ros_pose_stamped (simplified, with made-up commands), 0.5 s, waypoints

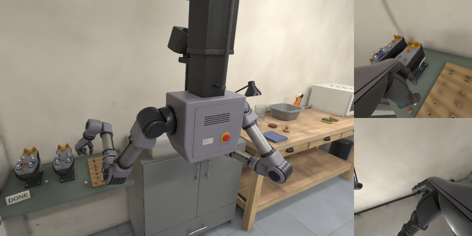R 237 -423 385, 2 -73 68, 82 40 41, 96, tips 15 -12 123, 26 105 124, 5 106 125, -16 106 122, -40 102 103. L 533 447 175, 9 -20 -97, -47 -87 14, 10, tips 15 -28 124, 22 -64 125, 5 -44 74, -11 -41 66, -27 -38 59. Base. Camera -663 490 813, 83 -45 -34, -47 -88 3
right_pose: {position: {x: 0.2368, y: -0.4230, z: 0.3850}, orientation: {x: 0.350, y: 0.191, z: -0.420, w: 0.815}}
right_gripper: {position: 0.0960}
right_thumb: {thumb_x: 0.0150, thumb_y: -0.0121, thumb_z: 0.1231}
right_index: {index_x: 0.0259, index_y: 0.1054, index_z: 0.1244}
right_middle: {middle_x: 0.0050, middle_y: 0.1063, middle_z: 0.1253}
right_ring: {ring_x: -0.0161, ring_y: 0.1062, ring_z: 0.1217}
right_little: {little_x: -0.0397, little_y: 0.1020, little_z: 0.1032}
left_pose: {position: {x: 0.5326, y: 0.4473, z: 0.1752}, orientation: {x: 0.965, y: -0.239, z: 0.069, w: 0.089}}
left_gripper: {position: 0.0104}
left_thumb: {thumb_x: 0.0149, thumb_y: -0.0283, thumb_z: 0.1242}
left_index: {index_x: 0.0219, index_y: -0.0638, index_z: 0.1253}
left_middle: {middle_x: 0.0050, middle_y: -0.0435, middle_z: 0.0741}
left_ring: {ring_x: -0.0113, ring_y: -0.0405, ring_z: 0.0660}
left_little: {little_x: -0.0272, little_y: -0.0381, little_z: 0.0591}
base: {forward: 0.0000, left: 0.0000, turn_left: 0.000}

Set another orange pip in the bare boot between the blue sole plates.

right_pose: {position: {x: 0.2367, y: -0.4229, z: 0.3852}, orientation: {x: 0.349, y: 0.191, z: -0.420, w: 0.816}}
left_pose: {position: {x: 0.4474, y: 0.4752, z: 0.0537}, orientation: {x: 0.998, y: 0.058, z: 0.008, w: 0.003}}
left_gripper: {position: 0.0105}
left_thumb: {thumb_x: 0.0147, thumb_y: -0.0278, thumb_z: 0.1242}
left_index: {index_x: 0.0216, index_y: -0.0637, index_z: 0.1254}
left_middle: {middle_x: 0.0050, middle_y: -0.0437, middle_z: 0.0739}
left_ring: {ring_x: -0.0115, ring_y: -0.0405, ring_z: 0.0661}
left_little: {little_x: -0.0272, little_y: -0.0381, little_z: 0.0592}
base: {forward: 0.0001, left: 0.0002, turn_left: 0.000}
